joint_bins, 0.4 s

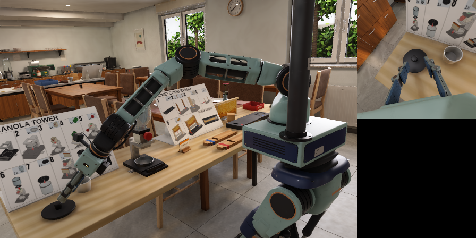R joints -44 74 52 75 69 -46 -93, 338 710 71, 44 50 -75, 76 -65 1, 50. Torso joints 370. Base. Camera -481 808 490, 81 -53 -26, -56 -82 -6

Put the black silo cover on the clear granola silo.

123 134 127 114 132 130 120 93 128 128 128 128
